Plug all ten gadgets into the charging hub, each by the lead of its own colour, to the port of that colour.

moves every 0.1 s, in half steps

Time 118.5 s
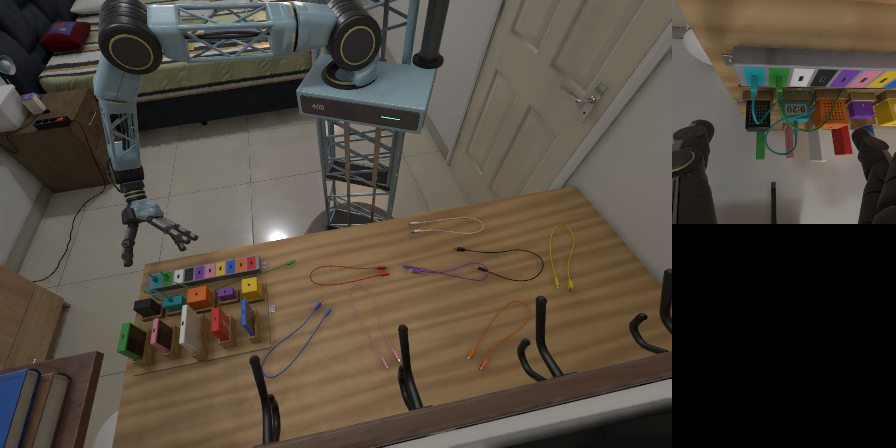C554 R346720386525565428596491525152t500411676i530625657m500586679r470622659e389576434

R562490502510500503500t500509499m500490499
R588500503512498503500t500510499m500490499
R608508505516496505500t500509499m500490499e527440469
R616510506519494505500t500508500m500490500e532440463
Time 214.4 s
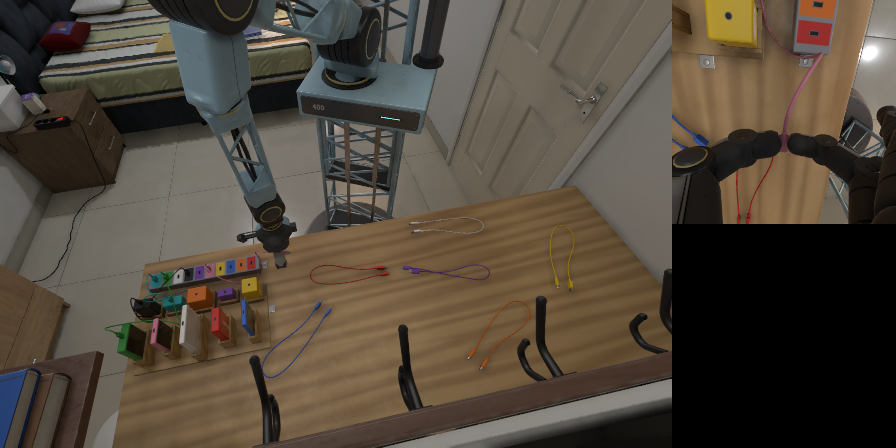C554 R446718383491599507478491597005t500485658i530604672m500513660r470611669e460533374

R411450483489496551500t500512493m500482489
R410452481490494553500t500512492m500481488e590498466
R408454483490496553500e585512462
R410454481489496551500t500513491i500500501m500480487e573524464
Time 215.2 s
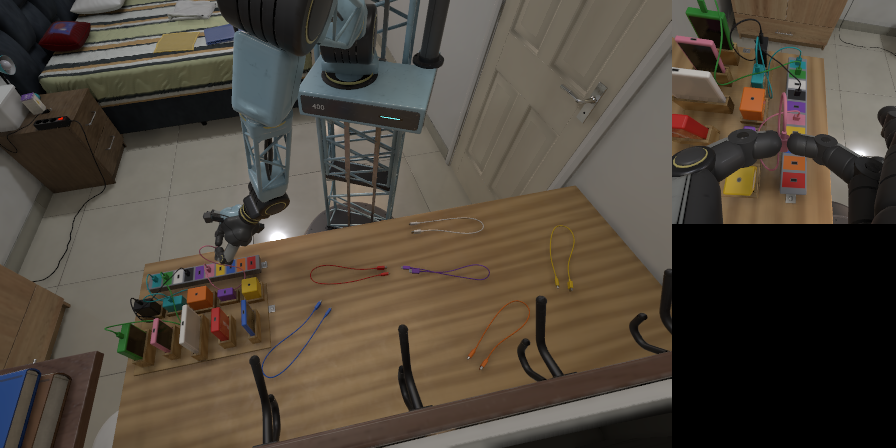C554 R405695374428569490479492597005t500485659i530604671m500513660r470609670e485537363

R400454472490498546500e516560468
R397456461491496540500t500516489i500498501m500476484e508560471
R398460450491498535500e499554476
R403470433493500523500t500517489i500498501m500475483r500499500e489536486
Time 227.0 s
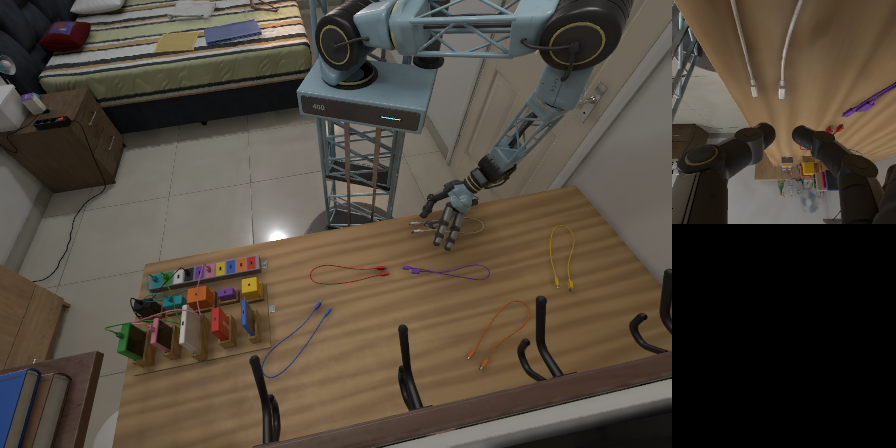C554 R573731421436576488514496401017t500478676i530625657m500519678r470625657e607566403

hold
R493528501
R487556500500502500500e511556494
R488568501500504500500e511568491
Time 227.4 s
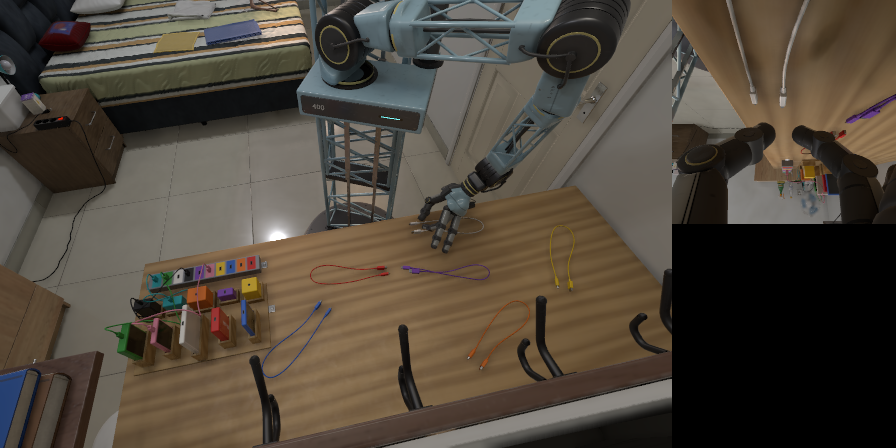C554 R571737421436576488514496401017t500478676i530625657m500519678r470625657e608572402

R494564499e512564499
R497550500e511550504
R497532500e504528499
R500514500
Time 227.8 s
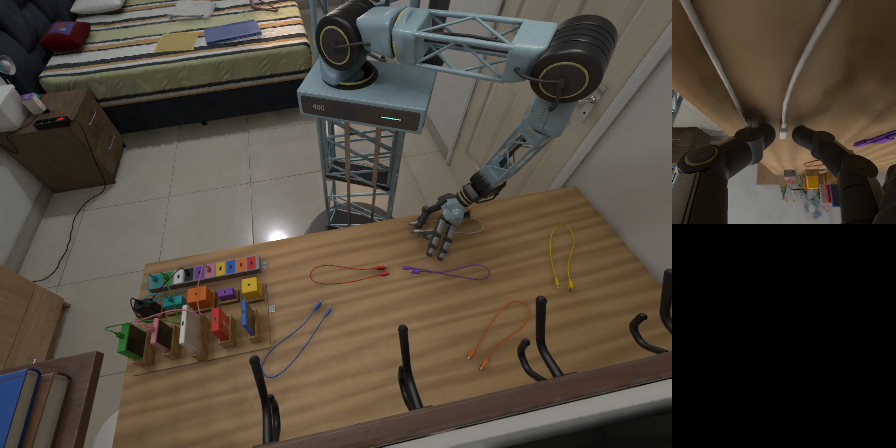C554 R571748421436576489513496401017t500479676i530625657m500519678r470625657e610583402

R498506501
hold
hold
Rt500501501m500497500
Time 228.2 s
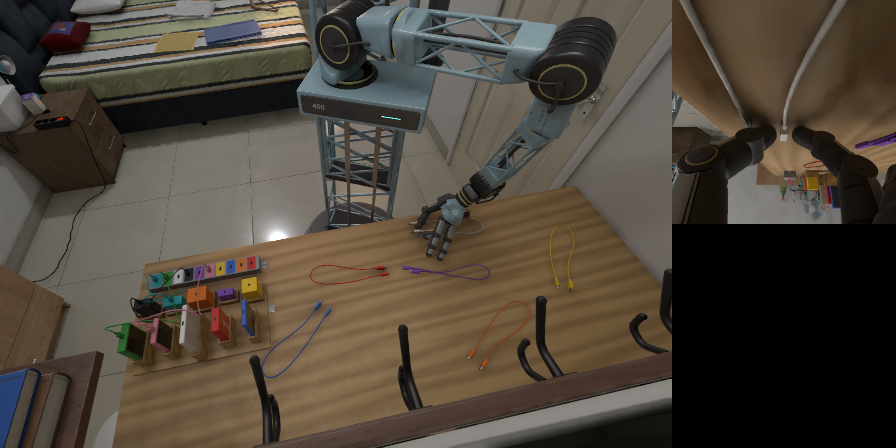C554 R571748421436576489513497401016t500480675i530625657m500519678r470625657e610583401

Rt500503501m500495500
hold
Rt500503501m500495500
Rt500504500m500495500
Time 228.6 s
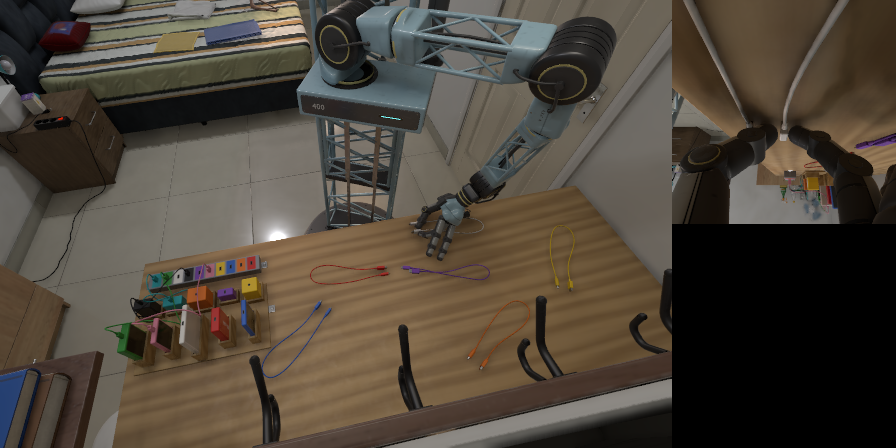C554 R571748422436576490513497401010t500481676i530625657m500514678r470625657e610583401

Rt500505500m500495500
Rt500505500m500495500
Rt500505498i500499501m500492497r500499501
Rt500518492i500494505m500474486r500496503
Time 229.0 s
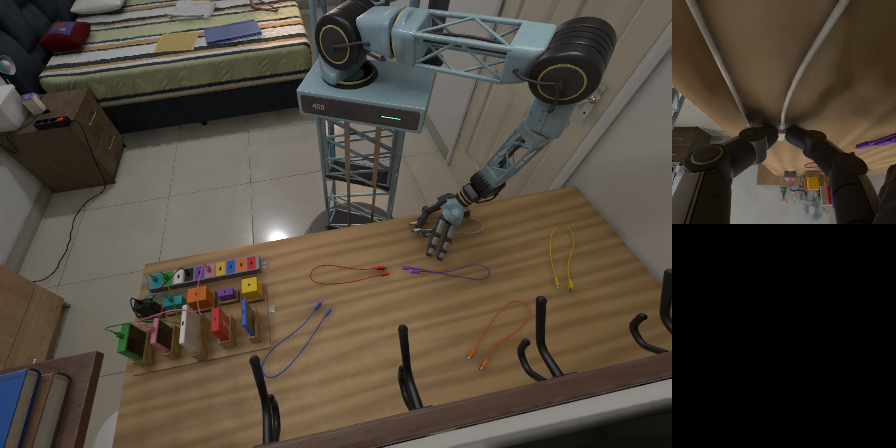C554 R571748422436576490513497401005t500482676i530624657m500510678r470625657e609583401

Rt500529485i500493506m500459473r500493506
Rt500532482i500493506m500456469r500493506
Rt500532482i500492506r500492506
Rt500531483i500492506r500492506
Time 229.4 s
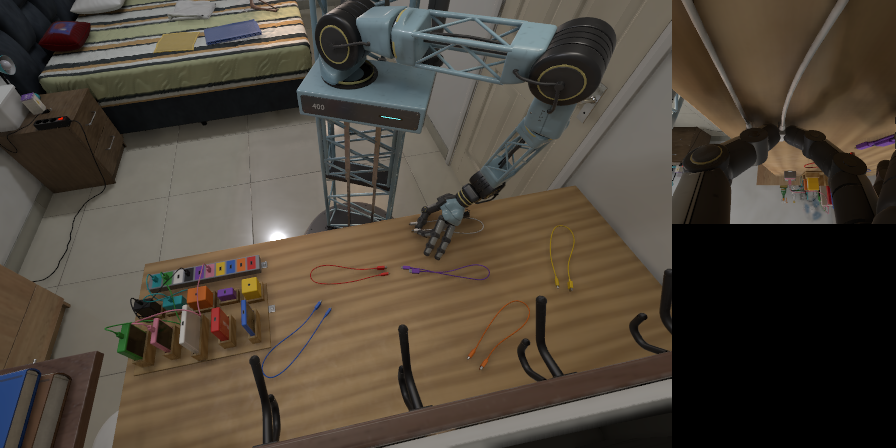C554 R570748422436576489513497401002t500484675i530616664m500509677r470616664e610583401

Ri500492506r500492506
Ri500492505r500492505
Ri500513488r500514489
Ri500517485r500514489
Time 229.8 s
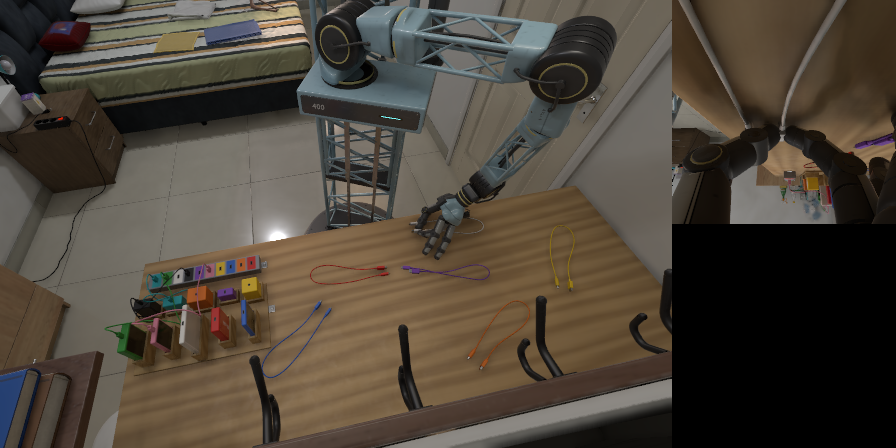C554 R571748421436576489513496401001t500484675i530618662m500509677r470616664e610583402

Rr500516487
Ri500507493
Ri500499501r500503497
Ri500496504
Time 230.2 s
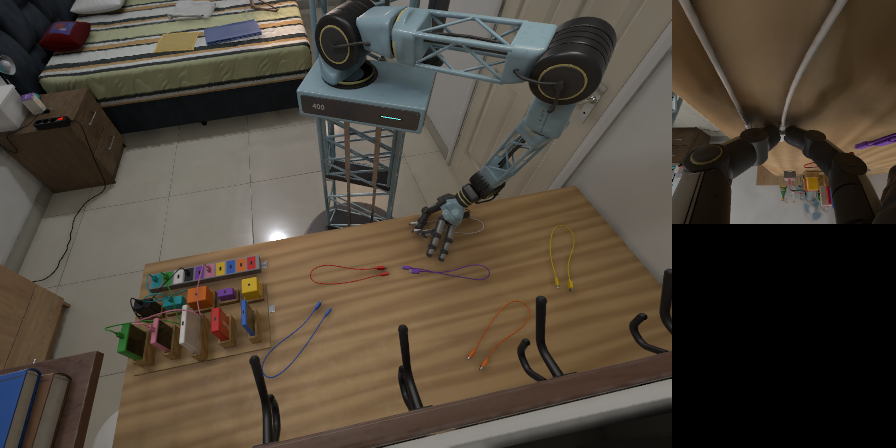C554 R571748421436576489513497401001t500484674i530629652m500509677r470626655e610583401

hold
hold
hold
hold
R499484498
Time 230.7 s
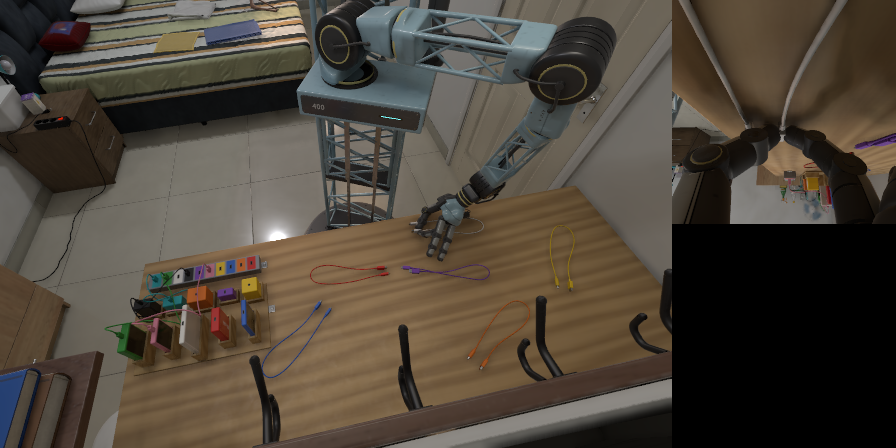C554 R571748421436576489513497401001t500484674i530626655m500509677r470626655e610583401

R492462496
R467446487499502498500
R440442475500506500500
R416446466500510500500e458444462
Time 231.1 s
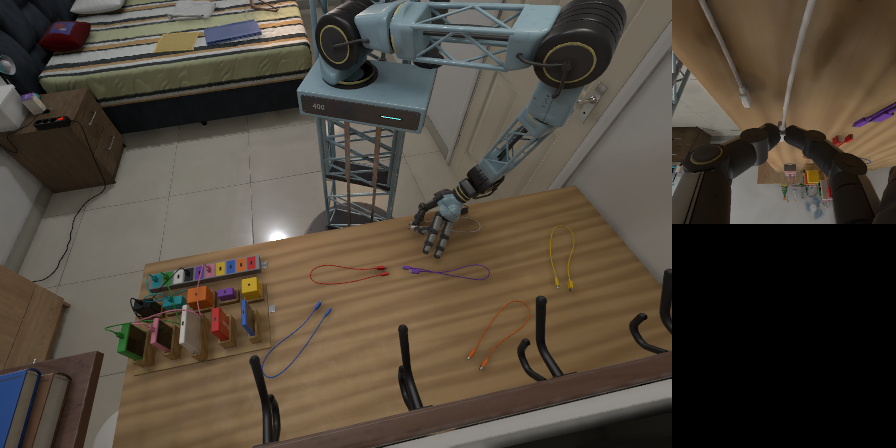C554 R564738418436576490511496401001t500484675i530626655m500509677r470626655e607572399

R401454460500512500500e451452457
R393460456498514501500e449458454
R390464456500514503500
R390466456501516502500
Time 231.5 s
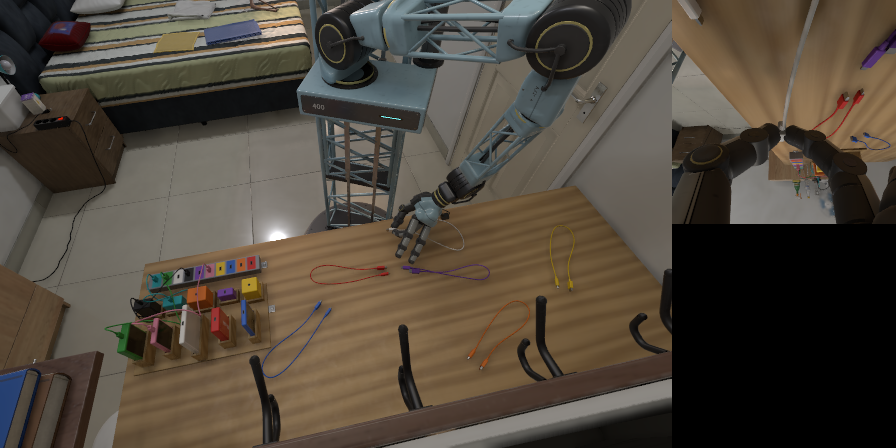C554 R542729409435576496501496400001t500484675i530626655m500509677r470626655e596562389

R390468456500516500500
R392466455498516501500e429468451
R400468459498516501500e428470452
R435480475500512500500
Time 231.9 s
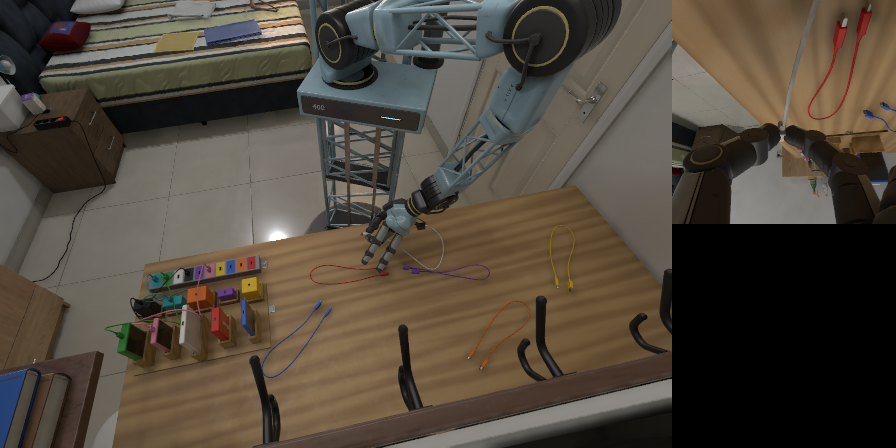C554 R519722400436576504489496401001t500484675i530626655m500509677r470626655e580555379

hold
hold
hold
hold
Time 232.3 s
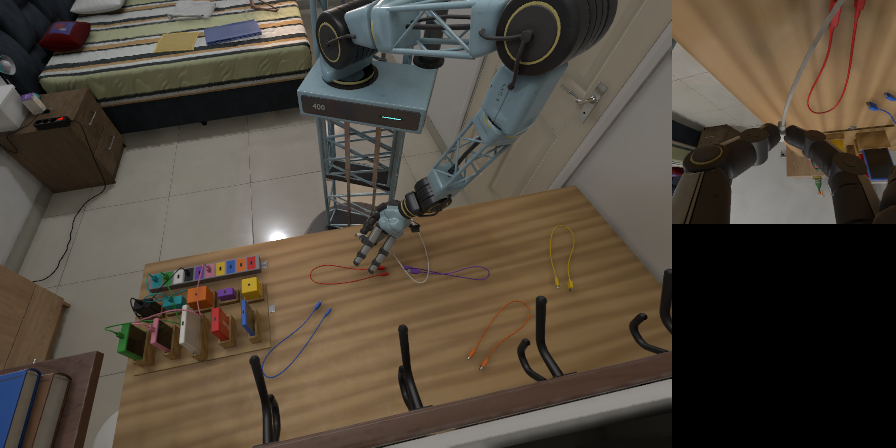C554 R516721399436576506486496401001t500484675i530626655m500509677r470626655e578555377

R454486480498506501500
R409472461498514501500
R386468454500520500500
R385468455502520499500e381464451
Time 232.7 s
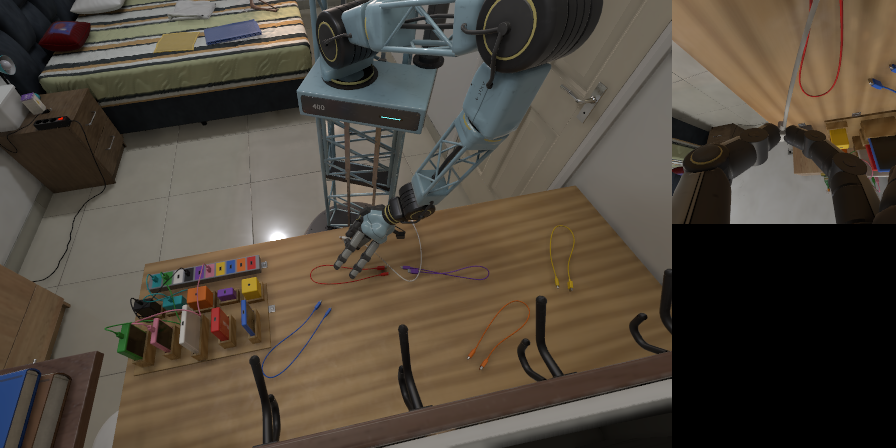C554 R500716393436576511478496403001t500484675i530626655m500509677r470626655e566550371

R388468460500518500500e380466459
R388470463499518498500
R383472467497516492500
R383474469493516488500
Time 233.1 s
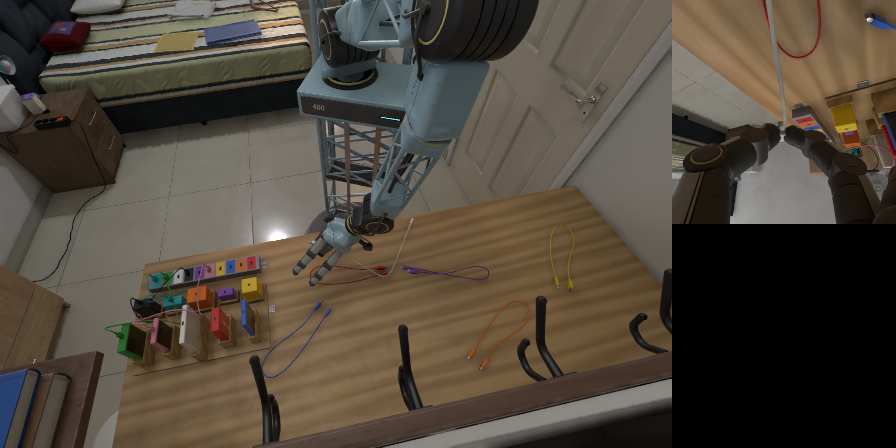C554 R476710384441578520465496407001t500484675i530626655m500509677r470626655e539542363

R383476477488514479500
R383478479485514471500
R382482485483512468500e395464508
R385486488481510466500e417484504
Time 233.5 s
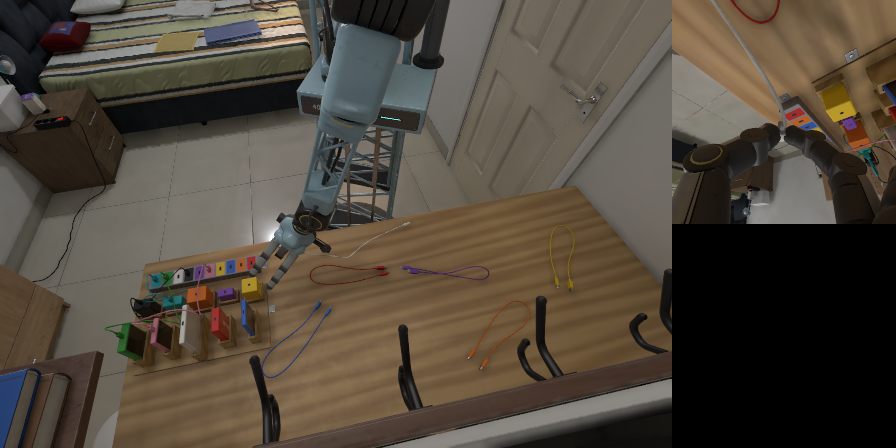C554 R451706380459590517454496411001t500484675i530626655m500509677r470626655e513533364

R400488494481508469500e428496502
R411488493482508473500e428502502
R416492496483508475500e415502505
R420494498483512475500e399502513
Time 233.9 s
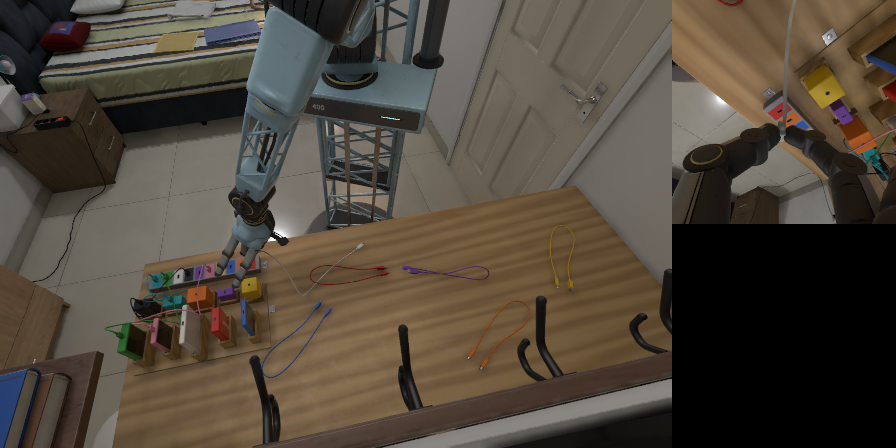C554 R432704379481598507448496415001t500484675i530626655m500509677r470626655e495532364

R420498501482516473500
R419498507482520473500
R418500508481522472500
R418502508479526473500
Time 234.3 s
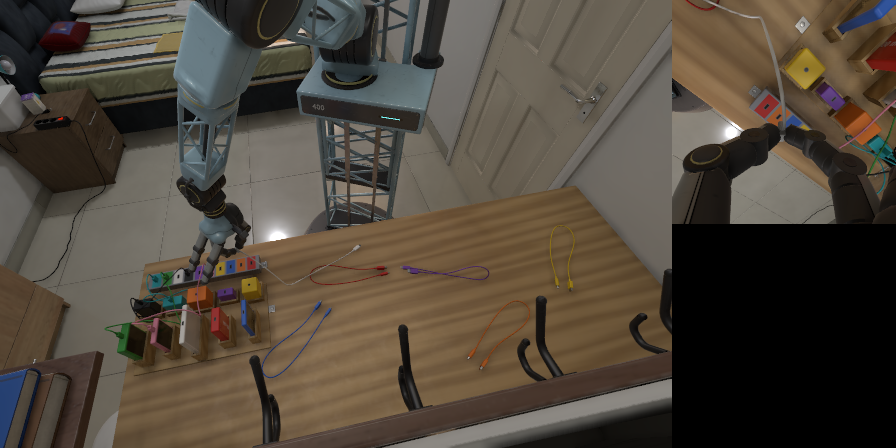C554 R415704379501600496435498424001t500484675i530626655m500509677r470626655e470534369

R415502508478530474500
R416502509475530474500
R416504509473532475500
R416506509473534478500
